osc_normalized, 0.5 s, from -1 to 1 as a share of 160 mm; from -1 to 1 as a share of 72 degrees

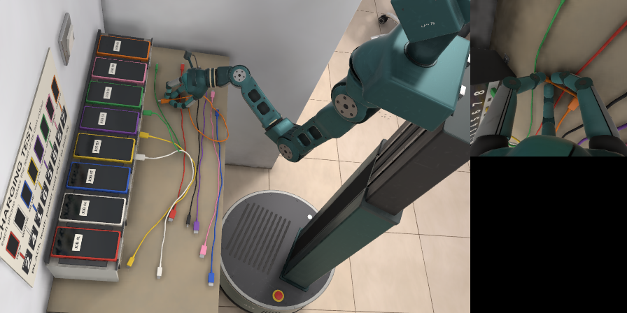R 569 -45 19, 56 26 -79, -71 -34 -62, 12, tips 0 -15 153, 12 7 152, -12 7 152. Base. Camera 205 733 1228, 7 -49 -87, -89 -41 17

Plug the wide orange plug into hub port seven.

[-0.021, 0.017, 0.005, -0.001, -0.005, 0.249, 0.83, 0.000, -0.001, -0.006, 0.000, 0.000, 0.000, 0.000, 0.000, 0.000, 0.000, 0.000, 0.000]
